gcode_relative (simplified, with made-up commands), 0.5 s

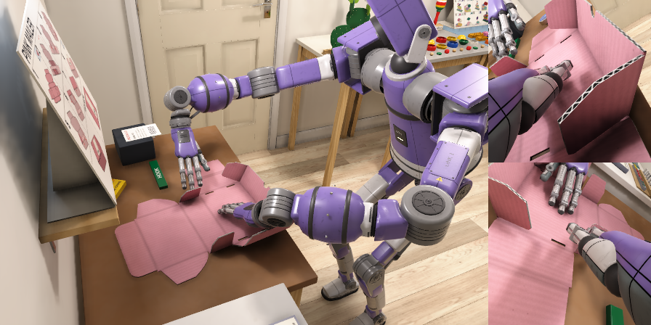R 643 -214 827, 0 -3 -100, 16 99 -4, 30, tips 55 104 75, 28 145 95, 3 154 101, -18 144 97. L 571 64 784, 3 -3 -100, -20 98 -4, 30, tips 56 -104 74, 27 -143 98, 4 -155 100, -18 -145 97. Base. Camera 892 690 1538, -35 -73 -59, -91 41 2

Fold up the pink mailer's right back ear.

T1 G91 G1 X-2.7 Y-6.4 Z25.1 A-4.9 B1.1 C1.4 S29.1
T1 M100 (middle) 1.3 -3.0 3.6
T2 G91 G1 X0.0 Y0.0 Z0.0 A0.0 B0.0 C0.0 S15.3
T2 M100 (index) -0.1 -1.7 -3.0
